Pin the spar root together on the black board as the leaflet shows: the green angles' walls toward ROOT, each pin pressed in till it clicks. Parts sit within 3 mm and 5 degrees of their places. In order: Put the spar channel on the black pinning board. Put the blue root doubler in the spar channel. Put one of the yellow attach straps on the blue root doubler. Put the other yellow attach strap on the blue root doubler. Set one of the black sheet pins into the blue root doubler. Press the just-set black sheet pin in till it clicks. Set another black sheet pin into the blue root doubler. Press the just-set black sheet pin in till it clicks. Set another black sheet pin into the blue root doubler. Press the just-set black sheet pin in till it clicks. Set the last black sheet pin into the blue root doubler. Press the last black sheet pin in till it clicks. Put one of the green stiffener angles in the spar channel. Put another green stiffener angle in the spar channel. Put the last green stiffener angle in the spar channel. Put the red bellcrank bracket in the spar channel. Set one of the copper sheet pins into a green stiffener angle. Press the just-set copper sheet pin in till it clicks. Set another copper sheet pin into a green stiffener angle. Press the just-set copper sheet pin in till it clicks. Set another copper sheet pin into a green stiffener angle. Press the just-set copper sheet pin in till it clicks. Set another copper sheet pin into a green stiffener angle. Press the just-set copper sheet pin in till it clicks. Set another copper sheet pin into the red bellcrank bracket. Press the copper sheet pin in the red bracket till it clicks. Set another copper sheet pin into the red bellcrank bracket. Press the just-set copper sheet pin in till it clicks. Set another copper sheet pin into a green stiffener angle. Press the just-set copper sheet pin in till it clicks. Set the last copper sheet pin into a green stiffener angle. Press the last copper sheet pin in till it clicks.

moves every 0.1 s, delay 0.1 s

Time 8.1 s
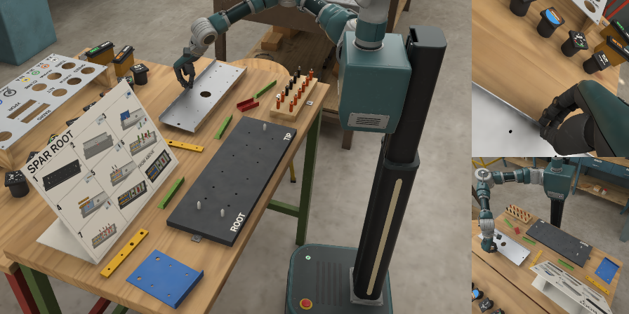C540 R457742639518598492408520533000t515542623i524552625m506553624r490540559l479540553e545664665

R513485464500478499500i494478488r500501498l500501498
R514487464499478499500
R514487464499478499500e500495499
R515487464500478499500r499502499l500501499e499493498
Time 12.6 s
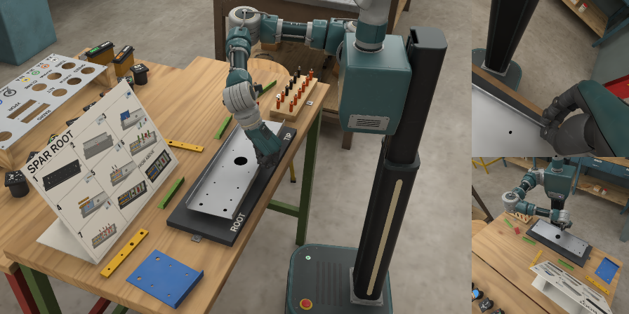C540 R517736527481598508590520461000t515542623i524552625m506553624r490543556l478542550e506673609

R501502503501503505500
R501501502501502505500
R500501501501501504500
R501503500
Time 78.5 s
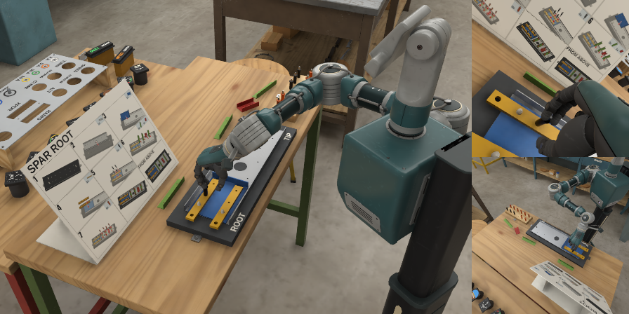C540 R482734500498600500408498540022t515527624i524564625m506565625r490541566l479539559e563688551

R500498498i500506502
R499491498i500506501m501503501
R500484500
R505478509
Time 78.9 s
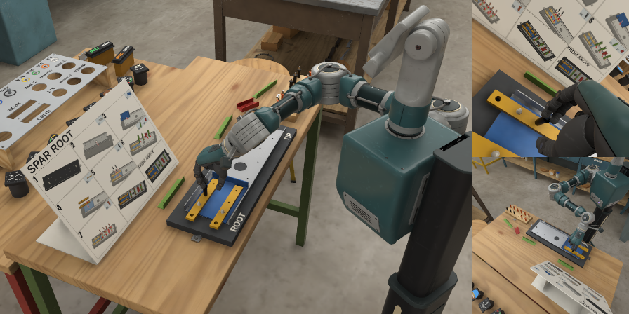C540 R482731501501600500408501540027t515527624i524570627m507569626r490541566l479539559e562686551

R512477520i500497499m500498499e517485516
R518484534i500496499
R522494544i500496499m499498499
R523500549500500501500
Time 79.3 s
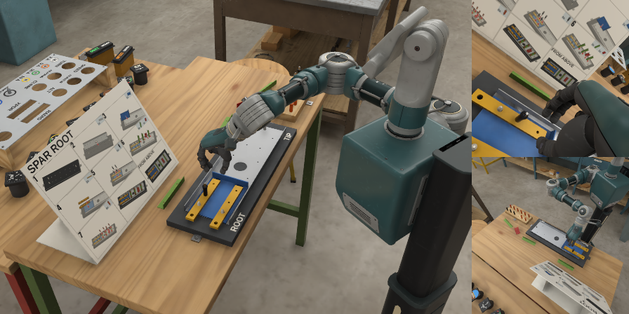C540 R487724512501600500408501540025t515527624i524568626m507567625r490541566l479539559e574682560

R524502549
R524503548e546501520
R523503547e544499516
R523503547501500500500e544501513
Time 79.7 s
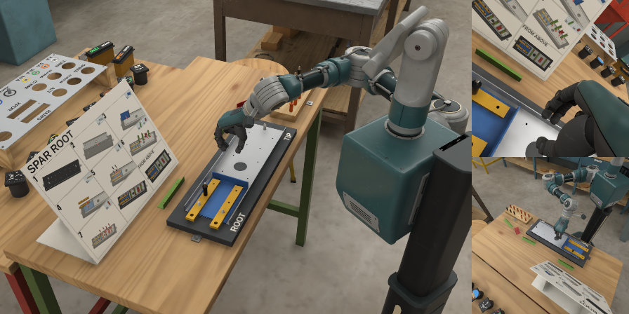C540 R499724536499600500408499540025t515527624i524567625m506567625r490541566l479539559e594683569

R523503547e543503510
R523503547e541503507
R522503548500500501500e540500505
R522502548
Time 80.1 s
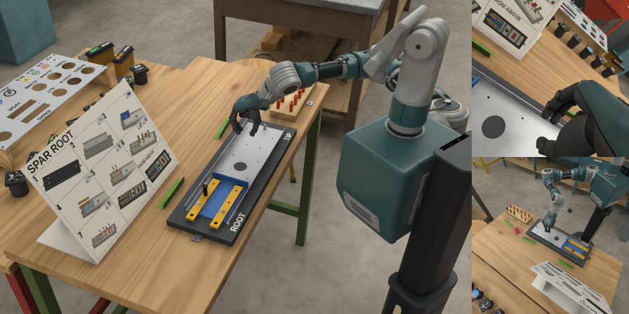C540 R508726555499600500408499540025t515527624i524566625m506567625r490541566l479539559e612683572

R523502548
R523502547501500500500
R523503547
R523503547
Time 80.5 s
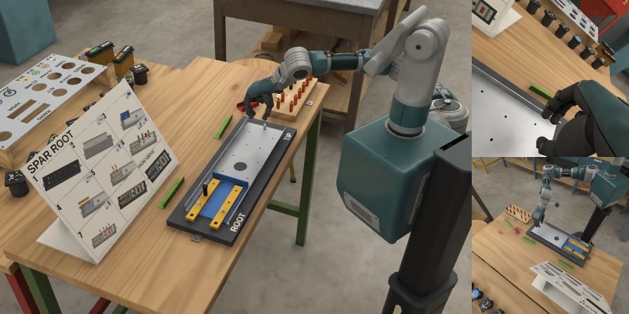C540 R519727579498600501408498540025t515527624i524566625m506567625r490541566l479539559e625684572

R523502548500500501500
R523502548e517498498
R523502547
R523502547
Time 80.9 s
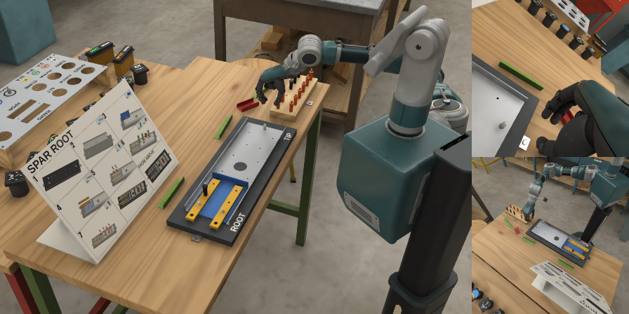C540 R528728598497600501408497540025t515527624i524566625m506567625r490541566l479539559e633684571

R523502547501500501500
R523502547
R523502547
R523504546
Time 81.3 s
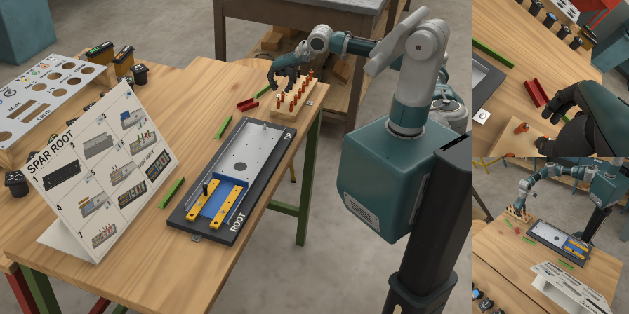C540 R539729622496600501408495540025t515527624i524566625m506567625r490541566l479539559e634686571

R521505544e488503501
R516510534e487503501
R511516522501500501500
R505519509
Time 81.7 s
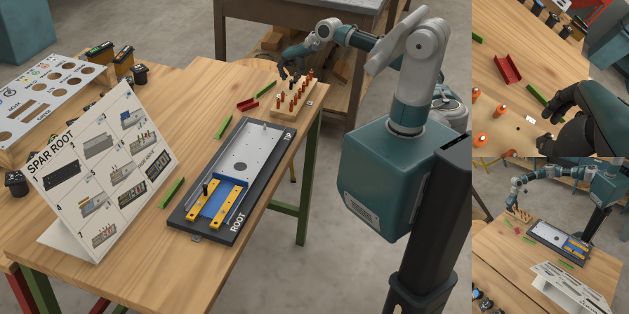C540 R546732637495600502408495540025t515527624i524566625m506567625r490541566l479539559e630688571

R502518501
R500511498
hold
hold
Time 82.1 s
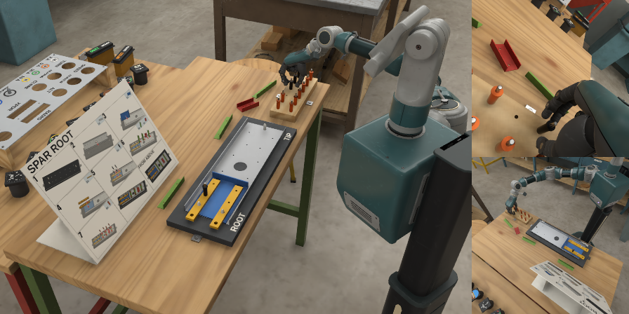C540 R547739639495600502408494540025t515527624i524566625m506567625r490541566l479539559e629690571

hold
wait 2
R499498497
hold
hold
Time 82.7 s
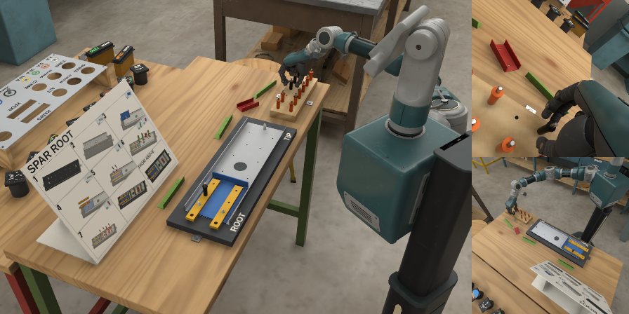C540 R547738639495600502409494540025t515527624i524566625m506567625r490541566l479539559e630690571

hold
R500498499t500505500i500495500m500495500
hold
Rt500505500i500495500m500495500
R499499498t500505500i500495500m500495500
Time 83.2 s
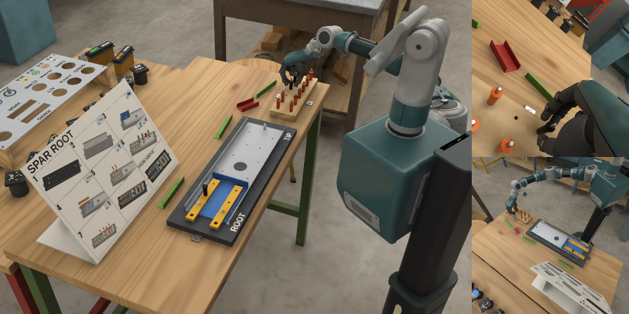C540 R547738639495600502409494540015t515532624i524562625m506562625r490541566l479539559e629690571

Rt500504500i500495500m500495500
Rt500505500i500495500m500495500
Rt500505500i500495500m500495500
R500496498t500500499i500495500m500499500
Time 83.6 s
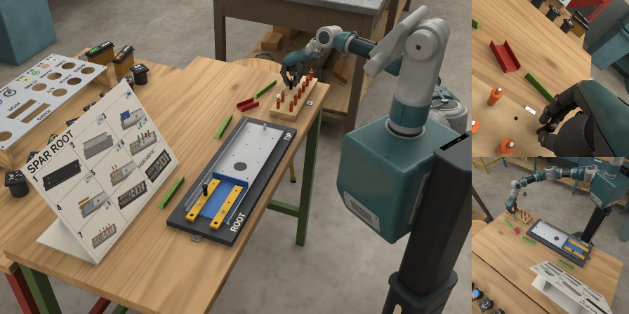C540 R547738639495600502409494540006t515536625i524556626m506558626r490541566l479539559e629690571

R500481498t500499500i500494500
R499465496t500506498i499499499m500497498
R495457486t501508498r500500498l500501498
R490458474m500496499r500500497e509482500
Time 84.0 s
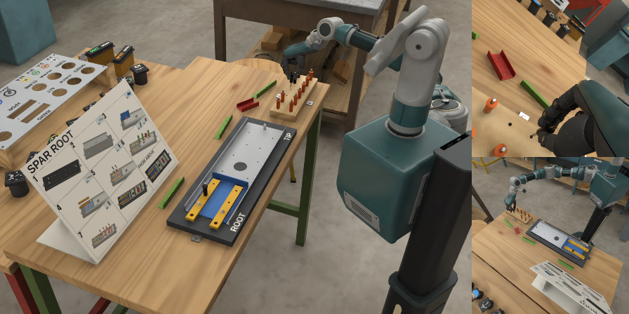C540 R546726637494600502409494540004t515536624i523554625m506557625r490541565l479539559e631685571

R485472461l501500497e512486499
R483488452t500505499i500498500m500496499r500500497l501500498e513494498
R481498448i500497499l500501498e510499498
R481501448e506498499
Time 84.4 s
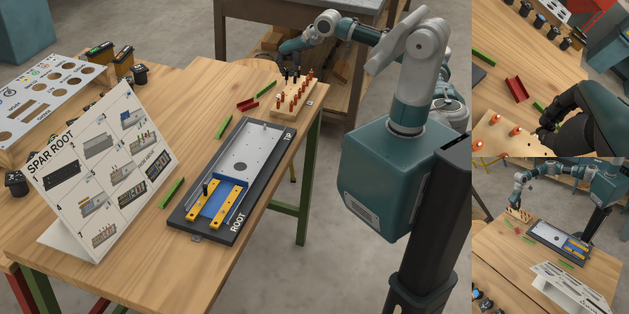C540 R538719615495600502408494540004t516537625i524554625m506557626r490541561l479540556e637681570

R480502447
R480502447
R480502447500500500500
R481503447t499505499i500499500m500496498r500501499
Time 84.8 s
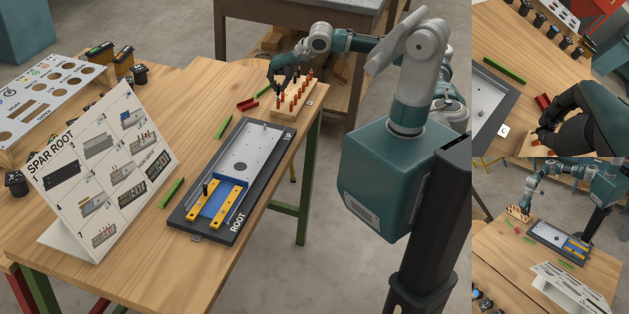C540 R530720595495600503408494540004t516537625i524554625m506557626r490541561l478540555e636681571

R481503447
R480503447
R480502448e478500503
R481502448e477498503
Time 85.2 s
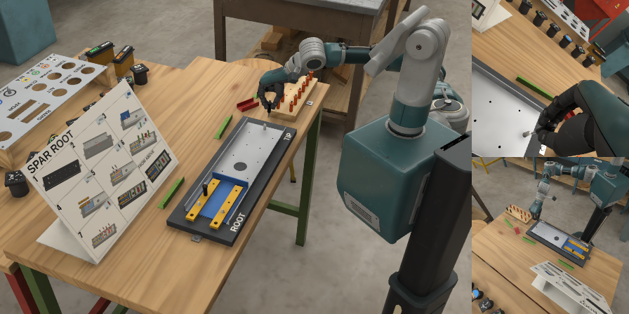C540 R521722570495600502408495540004t515536625i524554625m507557626r490542560l478540555e629682572

R481502447
R481503446
R480502447
R480502447
